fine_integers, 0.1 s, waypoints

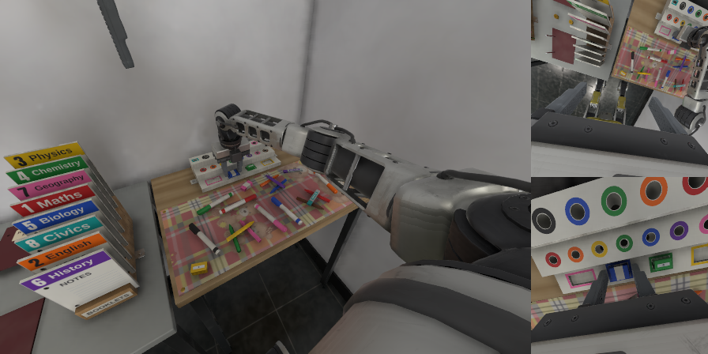R 621 -273 31, 15 -1 -99, -9 -100 0, 42. L 433 -11 420, 0 0 -100, 0 -100 0, 110. Base. Head -36 40. Camera 109 -49 460, 62 -45 -64, -58 -81 0
62124,-27280,3141,31242,-1431,2296,4217,43263,-1103,41953,-31416,-4,-6,11000,0,0,0,-6214,6981

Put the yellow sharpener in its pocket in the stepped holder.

61281,-26724,4822,31233,-1571,2308,4217,43259,-1107,41904,-31416,-3,-8,11000,-65,1,-2,-6221,6963
